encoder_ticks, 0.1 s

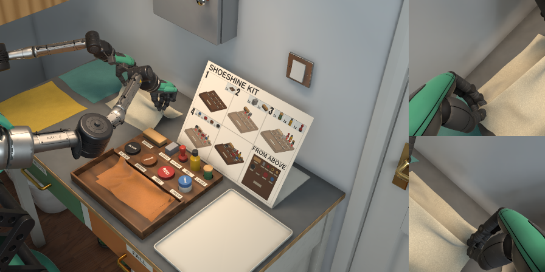R joints 77 13 -69 52 46 -57 32, 709 -59 64, 1 0 -100, 99 16 1, 0, tips 16 34 124, 23 46 124, 6 44 124, -10 43 56, -22 42 51. L joints 71 23 -59 61 45 -60 25, 703 144 63, 0 0 -100, -99 14 0, 0, tips 17 -37 123, 25 -51 125, 6 -47 125, -10 -43 56, -22 -42 51. Torso joints 241. Base. Camera -165 -1253 1172, 51 57 -65, 75 -66 1
2929,2198,1260,2645,2575,1400,2413,0,16,34,124,23,46,124,6,44,124,-10,43,56,-22,42,51,2860,2314,1373,2737,2562,1367,2329,0,17,-37,123,25,-51,125,6,-47,125,-10,-43,56,-22,-42,51,241,0,0,2048

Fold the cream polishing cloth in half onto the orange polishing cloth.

2950,2205,1274,2664,2584,1364,2407,0,18,60,114,19,36,119,5,36,118,-11,43,56,-21,41,52,2882,2318,1385,2752,2572,1331,2325,0,18,-60,114,21,-40,120,5,-36,118,-11,-43,55,-22,-42,51,241,0,0,2048
